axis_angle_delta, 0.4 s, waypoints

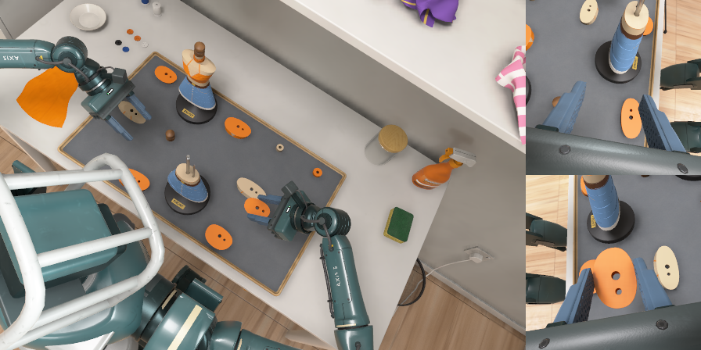R 366 -209 184, -5 71 -71, 100 6 0, 45. L 368 148 206, 0 -71 -71, -100 1 0, 61. Base. Camera 60 -212 1074, 40 4 -92, 51 -84 18

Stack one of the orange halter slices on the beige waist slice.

right position: -1.1 11.8 11.5; rotation: 0.03 0.09 -1.00 3.3; gripper: 4.1
left position: 0.0 0.0 0.0
base: 0.0 0.0 0.0
